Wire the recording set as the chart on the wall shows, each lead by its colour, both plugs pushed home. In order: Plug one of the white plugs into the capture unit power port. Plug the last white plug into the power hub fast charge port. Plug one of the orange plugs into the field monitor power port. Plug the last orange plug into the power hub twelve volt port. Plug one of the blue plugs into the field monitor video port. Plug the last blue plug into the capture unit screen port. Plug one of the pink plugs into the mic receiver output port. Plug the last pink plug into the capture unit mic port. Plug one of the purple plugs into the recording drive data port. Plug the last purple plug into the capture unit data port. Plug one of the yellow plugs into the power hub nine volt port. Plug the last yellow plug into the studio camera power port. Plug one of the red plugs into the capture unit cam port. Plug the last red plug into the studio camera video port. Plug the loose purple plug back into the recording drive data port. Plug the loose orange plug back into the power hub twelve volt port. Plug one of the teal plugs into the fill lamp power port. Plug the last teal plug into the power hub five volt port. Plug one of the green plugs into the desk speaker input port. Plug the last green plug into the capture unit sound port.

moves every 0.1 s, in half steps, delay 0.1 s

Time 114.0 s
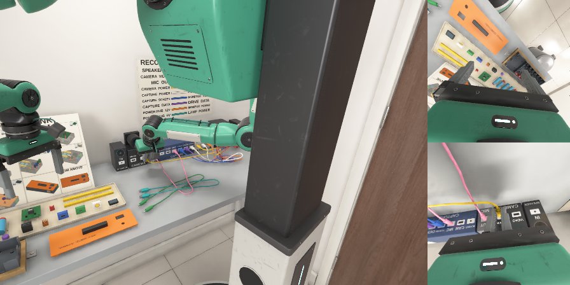C522 R431625489471587541419500442011e537570442 L396587378500600500463500407110e389510288

hold
hold
hold
hold
hold
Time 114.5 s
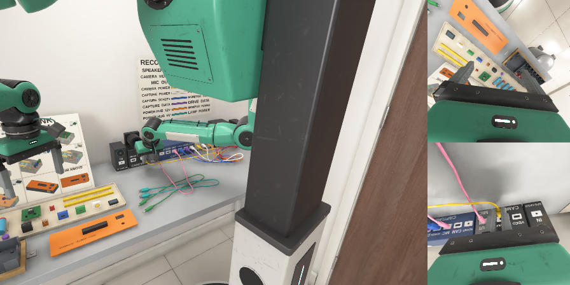C522 R430626490471587540419500441011e536570443 L396587378500600500463500407110e389510288

hold
R497498505
R492498512
R490498516
R492498515
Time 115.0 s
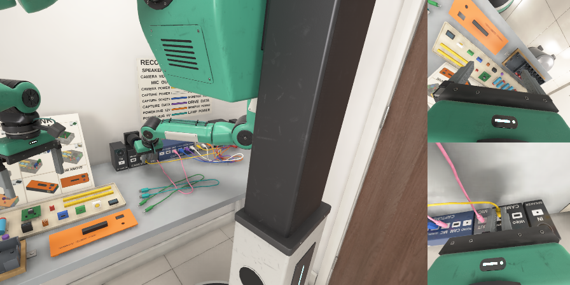C522 R429626492471587540419500441011e535569444 L396587378500600500463500407110e389510288

R493498514
R492498515
R490498519
R487498522
hold
